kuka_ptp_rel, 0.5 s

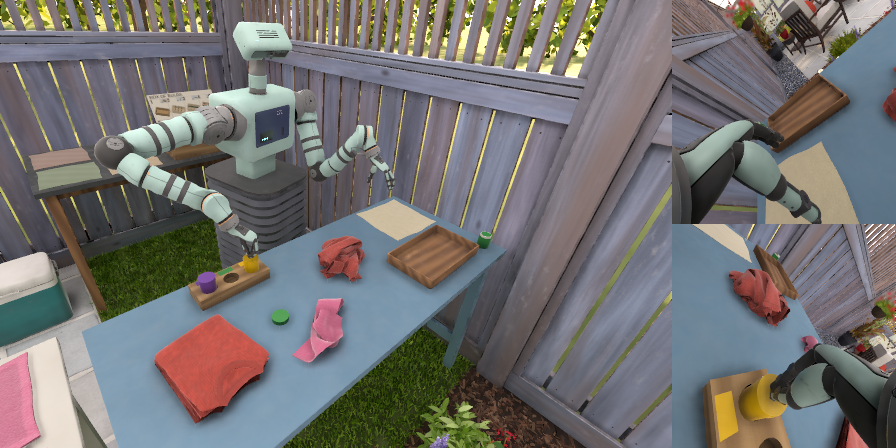R joints -24 89 -14 132 40 -32 52, 292 -355 101, 0 0 -100, 94 34 0, 0, tips 12 34 105, 18 42 105, 4 41 105. L joints 28 -8 7 120 38 -131 44, 476 187 207, 0 0 -100, -100 0 0, 81, tips 13 10 103, 18 -89 104, 3 -90 105. Torso joints 288. Base. Camera 986 -942 775, -45 72 -53, 83 55 4

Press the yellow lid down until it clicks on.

R: PTP_REL {A1 2.46, A2 -1.87, A3 -2.80, A4 -1.54, A5 0.05, A6 -0.13, A7 -1.61}
R: SET_thumb({thumb_x 1.6, thumb_y 15.6, thumb_z -8.2})
R: SET_index({index_x -0.6, index_y -9.7, index_z -5.7})
R: SET_middle({middle_x 0.0, middle_y -5.4, middle_z -2.3})
L: PTP_REL {A1 0.16, A2 0.09, A3 -0.13, A4 -0.40, A5 -0.17, A6 0.21, A7 0.07}
